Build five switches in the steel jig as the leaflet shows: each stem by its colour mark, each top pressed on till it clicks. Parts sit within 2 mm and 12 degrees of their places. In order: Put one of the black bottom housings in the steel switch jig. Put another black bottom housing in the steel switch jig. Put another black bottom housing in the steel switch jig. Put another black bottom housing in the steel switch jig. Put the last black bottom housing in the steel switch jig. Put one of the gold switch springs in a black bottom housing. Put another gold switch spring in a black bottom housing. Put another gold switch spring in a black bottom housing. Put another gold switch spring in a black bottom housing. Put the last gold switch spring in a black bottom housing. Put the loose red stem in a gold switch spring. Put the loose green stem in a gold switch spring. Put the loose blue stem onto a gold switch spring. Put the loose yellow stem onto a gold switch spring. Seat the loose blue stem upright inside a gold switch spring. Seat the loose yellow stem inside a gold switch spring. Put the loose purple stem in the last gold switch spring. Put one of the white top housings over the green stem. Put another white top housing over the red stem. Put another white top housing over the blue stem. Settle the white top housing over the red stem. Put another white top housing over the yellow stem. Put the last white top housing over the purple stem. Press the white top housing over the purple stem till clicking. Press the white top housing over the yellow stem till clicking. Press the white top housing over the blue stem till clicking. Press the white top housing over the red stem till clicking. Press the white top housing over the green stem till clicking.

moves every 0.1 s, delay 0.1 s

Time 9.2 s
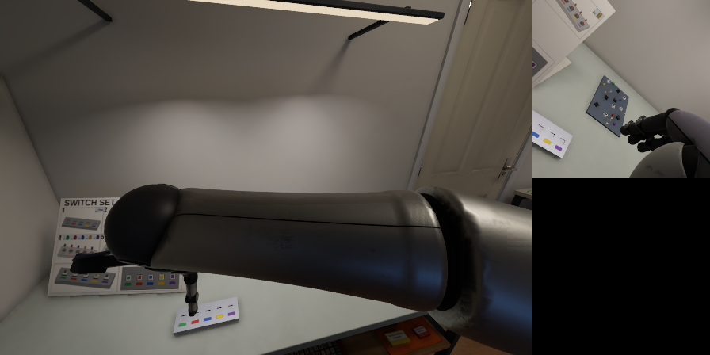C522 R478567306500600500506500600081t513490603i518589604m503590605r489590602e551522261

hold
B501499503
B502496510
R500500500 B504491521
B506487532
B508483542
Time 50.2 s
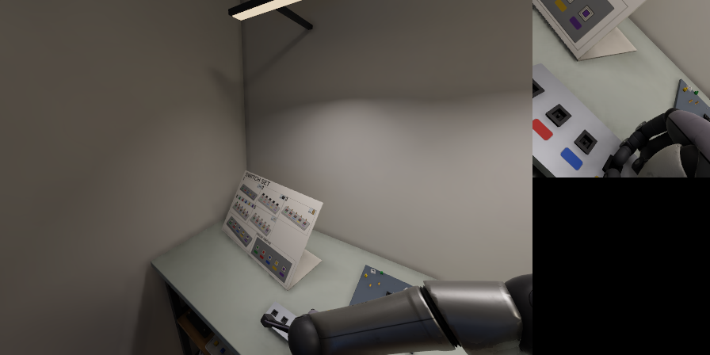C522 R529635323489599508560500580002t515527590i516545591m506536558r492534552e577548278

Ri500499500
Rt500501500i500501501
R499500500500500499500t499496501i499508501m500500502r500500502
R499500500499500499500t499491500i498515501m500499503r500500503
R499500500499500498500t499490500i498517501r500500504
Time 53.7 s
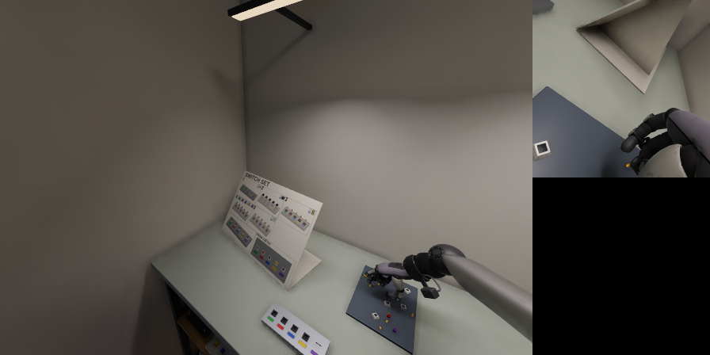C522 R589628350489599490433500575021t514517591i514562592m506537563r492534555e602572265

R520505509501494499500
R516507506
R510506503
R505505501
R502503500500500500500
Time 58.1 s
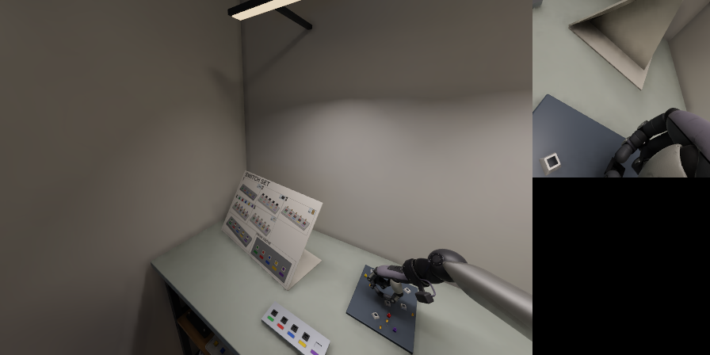C522 R584627346489599492447501585005t514525590i515549592m506537559r492534552e604570260

R466498482500524500500
R465499482500524501500t500501500i501497499
R466499482500524501500
R466499481500524501500e494474494
R467499481500525501500e491474498
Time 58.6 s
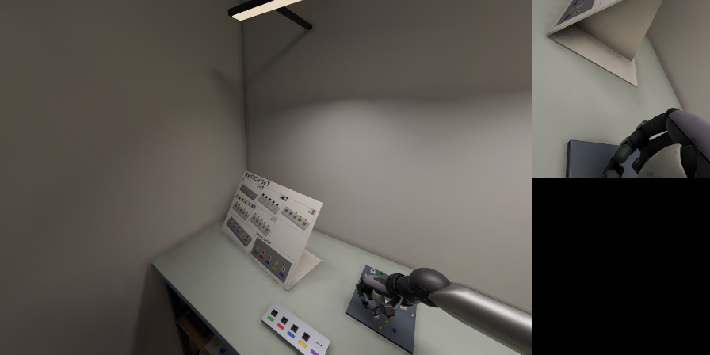C522 R570627339487599497480500598005t515525591i516548592m506537558r492534552e607562251

R467499482500525501500e490478503
R467499482500525500500e489483507
R468499483500525500500
R468499483501525500500
R468499483501525500500
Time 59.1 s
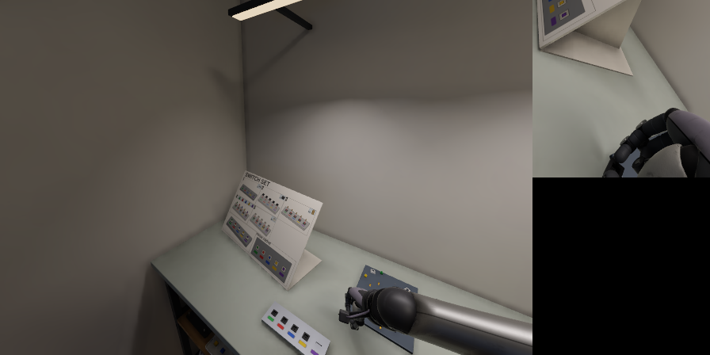C522 R556627330487599502517501599005t515525591i516548592m506537558r492534552e603553252

R467500483501525500500
R467501483500525500500
R468503484500523501500
R471504485500521501500
R475505486500517500500
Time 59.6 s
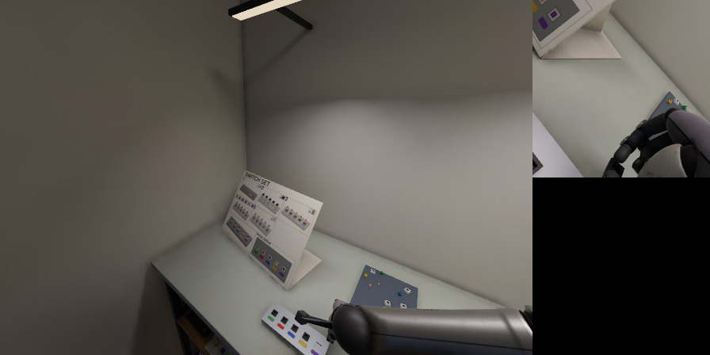C522 R543628323488599507550500586005t515525591i516548592m506537558r492534552e593547263

R479507488500511500500
R484509492500506500500
R490510495
R495509497
R498508499
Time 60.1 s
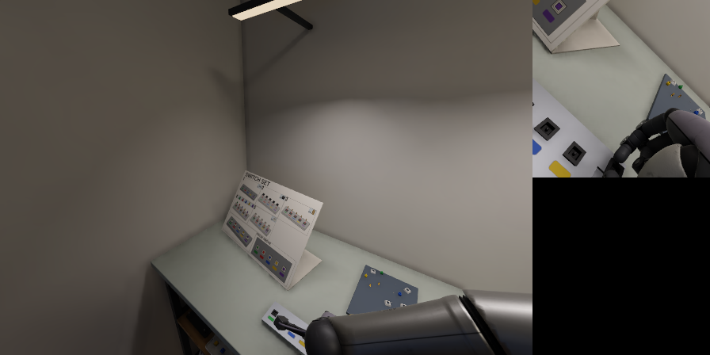C522 R536631319489599509562500579005t515525591i516548592m506537558r492534552e583545271

hold
R499502500
hold
hold
R499500499500503500500
R498500499500505500500
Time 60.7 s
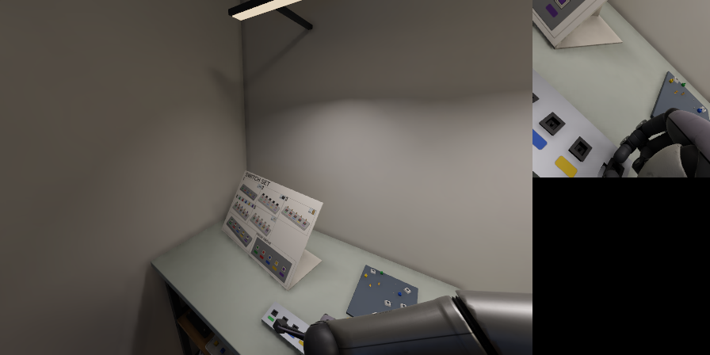C522 R535633319489599509562500579005t515525591i516548592m506537558r492534552e582546272

R498502499
R498503499
R499504499500501500500
R499503500e501505503
R499503500
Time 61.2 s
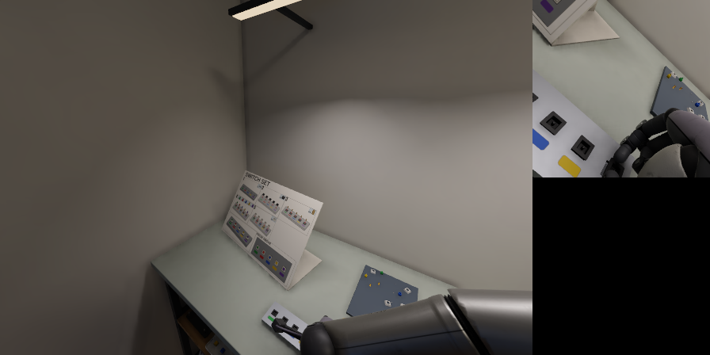C522 R535634319489599509565500576005t515525591i516548592m506537558r492534552e581547274

hold
hold
R499500499
hold
hold
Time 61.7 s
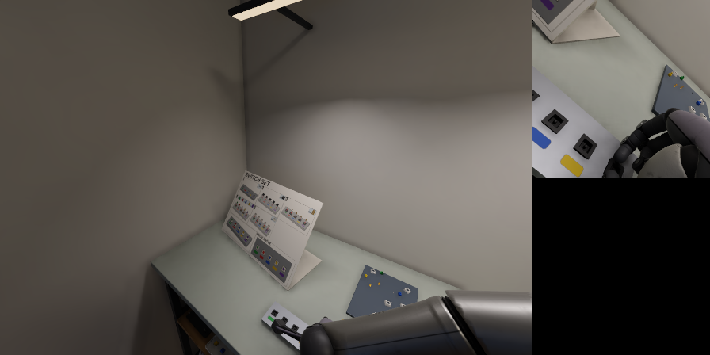C522 R535635319489599509565500576005t515525591i516548592m506537558r492534552e581548275

hold
Ri500498499
R499500500499500499500i500499500
Rt500499500i500501500
R499499500499500498500t500497500i500502500
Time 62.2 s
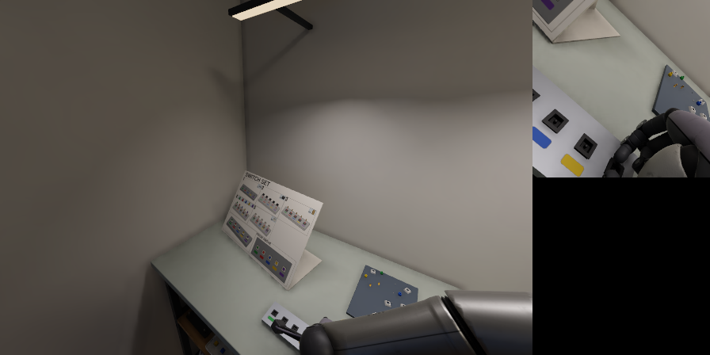C522 R535635319489599509565500576005t515525591i516548592m506537558r492534552e581548275

R499495500500500500500t500496500i500504500
R501490500t500495500i500505500
R507483501t499496500i499508500m500500502r500500502
R516480503499499498500t499499500m500500503
R531481507497498496500r500500503
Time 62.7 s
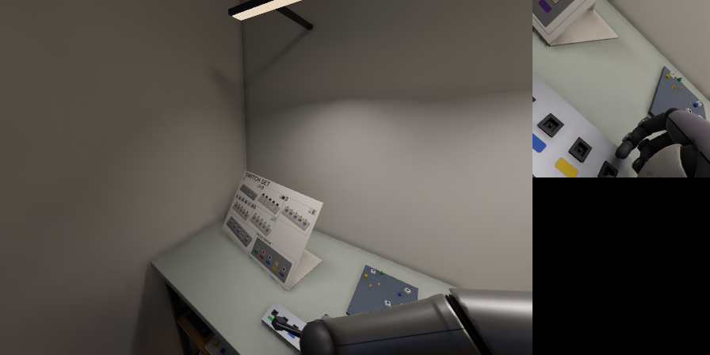C522 R535633319490599508565500576012t515520590i516553592m506537558r492534552e582547273

R544486511496497494500i499502500m500500502
R553492513495497494500
R557496514494497493500e526509476
R558499514494497493500
R557501514494497493500
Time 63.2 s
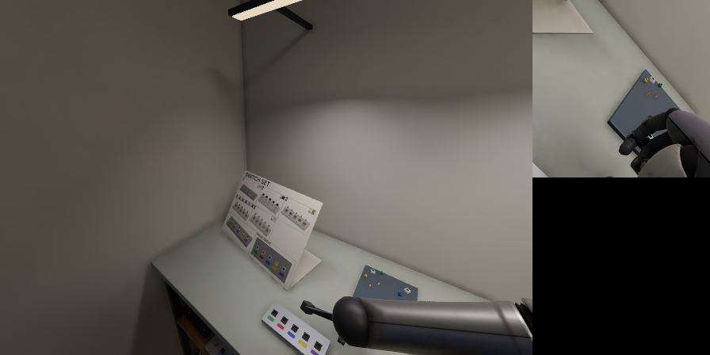C522 R555627324497600502562500578015t514520590i514559592m506537562r492534555e592546262

R552503512495497493500
R544505510496498494500m499500501
R532506507
R519507505
R509505502
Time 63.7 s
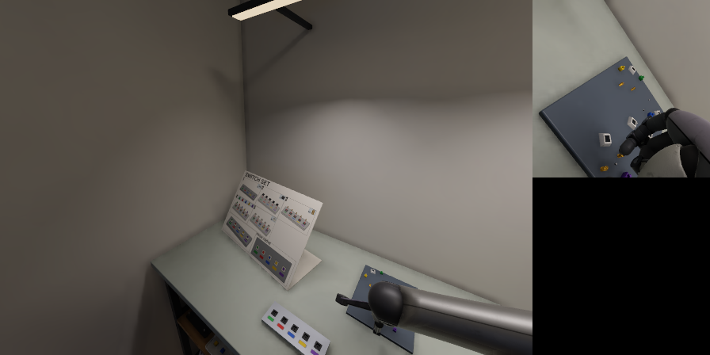C522 R576629329506600495560501580015t514520590i514559592m505537562r492534555e598550257

R503503500500500499500
R500500500
hold
hold
hold
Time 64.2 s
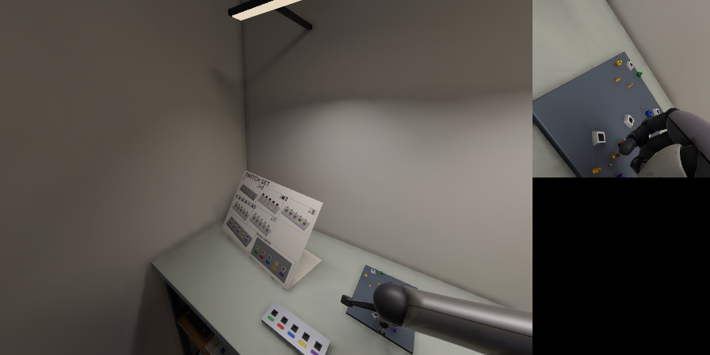C522 R579630330507600495560500580015t514520590i514559592m505537563r492534555e599551257

hold
R498499500
hold
hold
R499500500
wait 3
R499503500t500505500i500494500
R500508500
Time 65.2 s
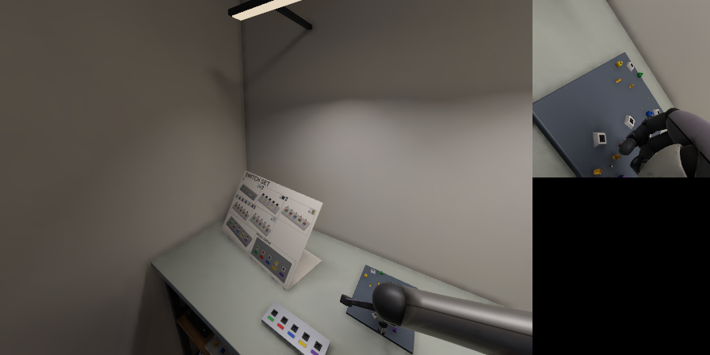C522 R579630330507600495560500580015t514520590i514559592m505537563r492534555e599551257

R500510500i501494500
R500510499i501494499e502507503
R499507499i501494499
R499505499t500502500i500494500
Rt500503500i500495500
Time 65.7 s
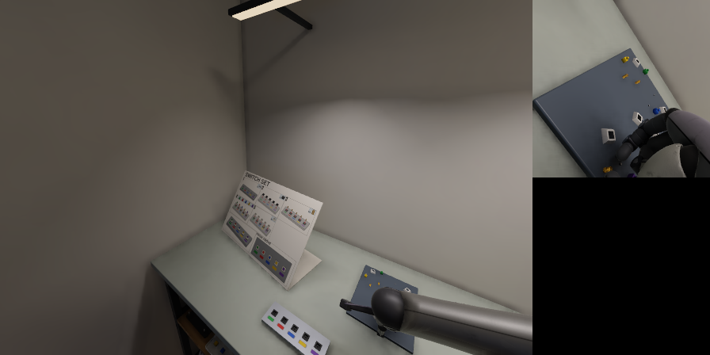C522 R579634330507600495560500580006t514525591i515550592m505537562r492534555e599552258

R499500500t500503500i500495500
Rt501503500i501495499
Rt500504500
Rt500504500
Rt500504500
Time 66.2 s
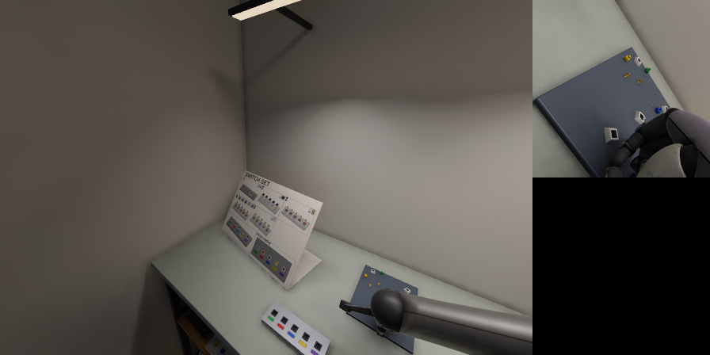C522 R579635330507600495560500580000t515529591i516544592m505537562r492534555e599553259

Rt500500499
Rm500500499r500500499
hold
R499498500t500501500
R499494499
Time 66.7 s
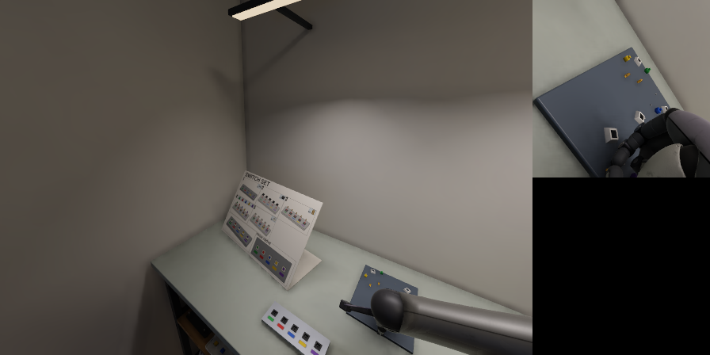C522 R579635330507600495560500580000t514530590i516543592m505537562r492534555e599553259

R499489499m500500499
R494485500
R484482502
R469483504
R453486506
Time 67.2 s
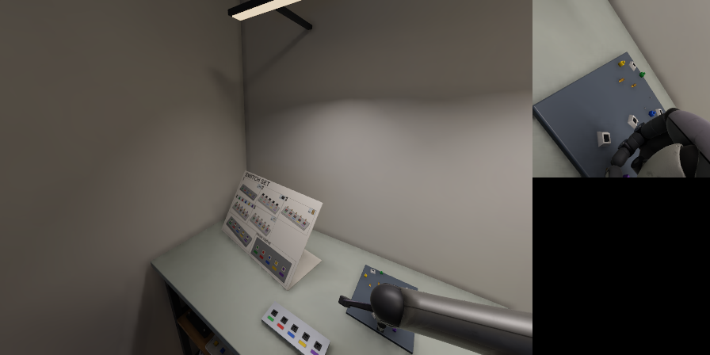C522 R577631330507600495560500580000t514530591i516543592m505537561r492534554e598551258

R441492507e468487531
R434496508e462491536
R432498508e458494536
R432499508e455496534
R432500507e453498532
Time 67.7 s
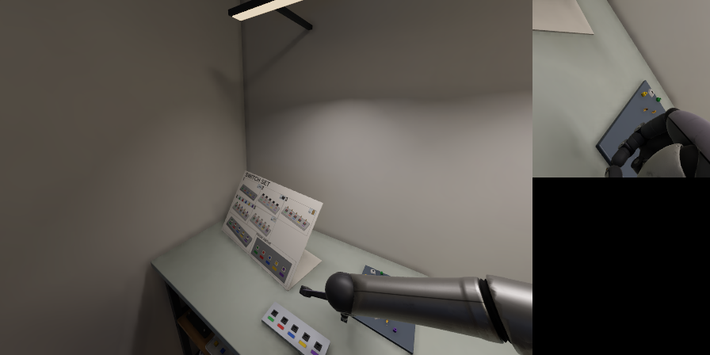C522 R553627333507600495560500580000t514530591i516543592m505537561r492534554e584545270

R432500508e451500529
R432500508e449503526
R433501508e449507523
R439503506e453510520
R449506505
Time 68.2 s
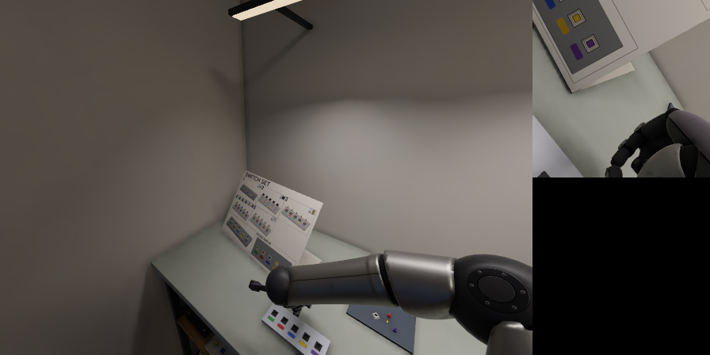C522 R524627336507600495560500580000t514530591i516543592m505537561r492534554e562546283

R464509503
R480511502
R492509501
R498505500t501501499
hold
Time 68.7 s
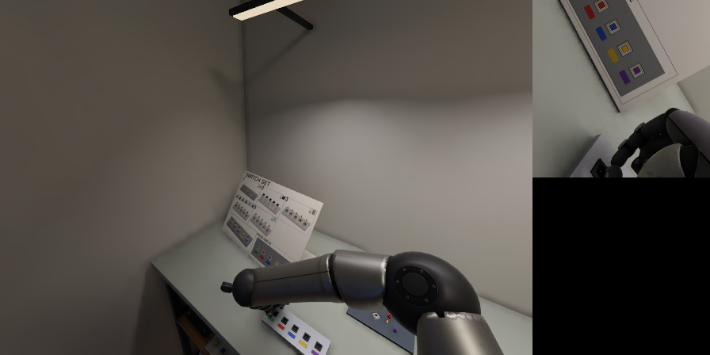C522 R510631338507600495560500580000t514530591i516543592m505537561r492534554e550550287

hold
hold
Rt500501500
hold
R501500499
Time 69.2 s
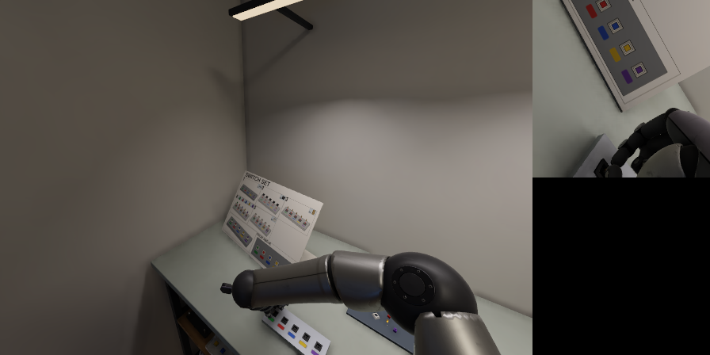C522 R510632338507600495560500580000t515530591i516543592m505537561r492534554e550550288

hold
hold
hold
R500501500
R500502500
R500503500
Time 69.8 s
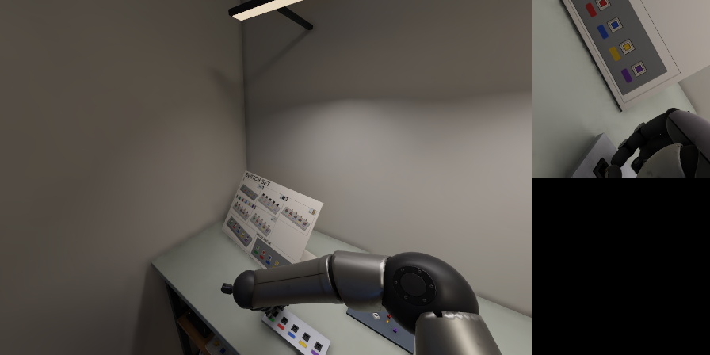C522 R510632338507600495560500580000t515530591i516543592m505537561r492534554e550550288

R500503500
R500503499
R500502499
hold
hold
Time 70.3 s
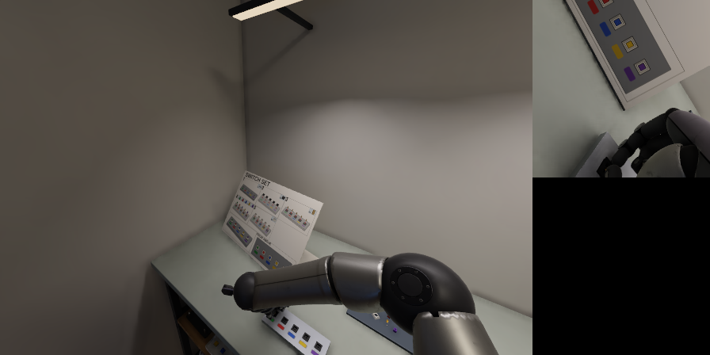C522 R510634338507600495560500580000t515530591i516543592m505537561r492534554e550551288

hold
R500499499500500499500
Rt500499500
R499495500t500498500i500502500
R501490500500500500500t500497500i500503500
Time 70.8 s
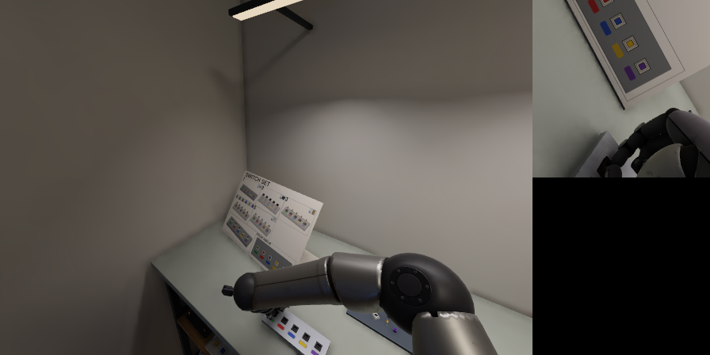C522 R510634338507600495560500580000t515530591i516543592m505537561r492534554e549551288

R508485502t500492500i499511500m500500501
R519484504t499490500i498514500r500500501e519494494
R533486509t499493500e529495492
R546490513m500500501e535497491
R555494515e538498489
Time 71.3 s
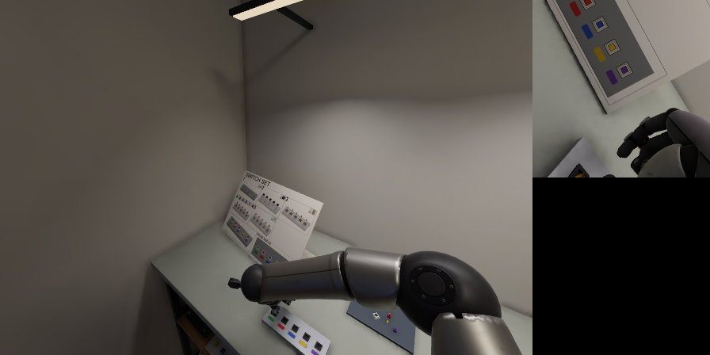C522 R516628340507600495560500580014t514521591i515556591m505537561r492534555e555548286

R559497516e539500488
R561499516e538503487
R561499517e536505487
R561499517
R561499517
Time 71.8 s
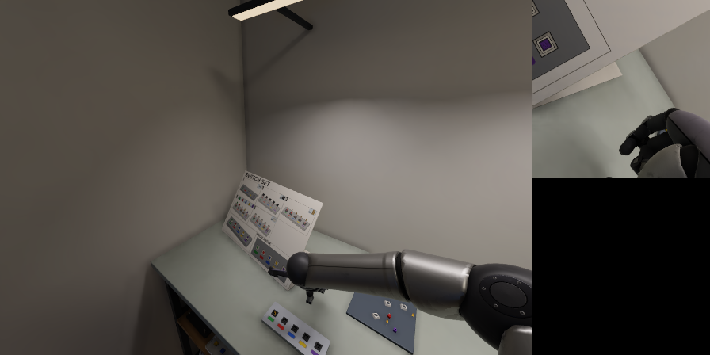C522 R541627347507600494559500580015t514520591i514558591m505537562r492534555e571549281

R560500517
R560499517e526511488
R560499517
R560501516
R555503514
